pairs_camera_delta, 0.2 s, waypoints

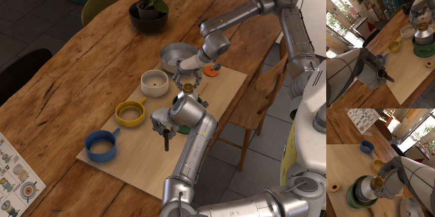R 103 -94 1683, 2 68 73, -100 0 3, 42, tips 14 22 134, 26 80 135, 7 81 135, -11 43 71. L 10 84 1428, 2 69 72, 71 50 -49, 20, tips 15 -30 134, 26 -66 135, 6 -66 135, -11 -47 60. Base. Camera 1396, -1 -69 -72

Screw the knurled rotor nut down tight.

R: position x=-1 y=+0 z=+0 rotation rx=-0.6 ry=-1.6 rz=-0.8 grip=+1 thumb thumb_x=+0 thumb_y=-1 thumb_z=+0 index index_x=+0 index_y=+0 index_z=+0 middle middle_x=+0 middle_y=+0 middle_z=+0 ring ring_x=+0 ring_y=+0 ring_z=+0 | L: position x=+0 y=+0 z=+0 grip=-15 thumb thumb_x=-5 thumb_y=-20 thumb_z=-7 index index_x=-2 index_y=+12 index_z=-4 middle middle_x=+0 middle_y=+8 middle_z=-3 ring ring_x=+0 ring_y=+1 ring_z=+0 | base forward=+0 left=+0 turn_left=+0.0
